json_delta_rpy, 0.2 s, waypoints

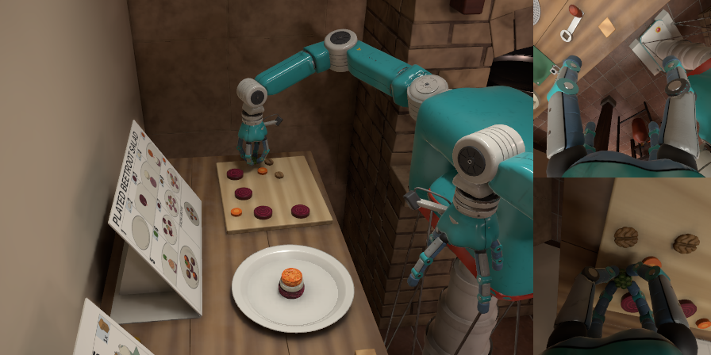R 449 -524 44, -1 0 -100, 51 86 0, 20, tips 0 -15 124, 17 0 124, 0 19 124, -18 0 123. L 298 274 277, 0 0 -100, 0 -100 0, 126, tips 0 73 123, 73 0 123, 0 -73 123, -73 0 123. Base. Camera 730 781 835, -20 -82 -54, -97 24 0

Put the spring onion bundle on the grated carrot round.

{"right": {"position": {"x": 0.8, "y": 16.4, "z": 28.0}, "rotation": {"roll": 0.0, "pitch": 0.1, "yaw": -1.0}, "grip": 0.05, "thumb": {"thumb_x": 0.0, "thumb_y": 4.9, "thumb_z": -2.0}, "index": {"index_x": -6.0, "index_y": 0.0, "index_z": -3.0}, "middle": {"middle_x": 0.0, "middle_y": -7.1, "middle_z": -2.6}, "ring": {"ring_x": 4.6, "ring_y": 0.0, "ring_z": -2.3}}, "left": {"position": {"x": 0.1, "y": 0.1, "z": -0.1}}, "base": {"forward": -0.2, "left": 0.0, "turn_left": 0.0}}
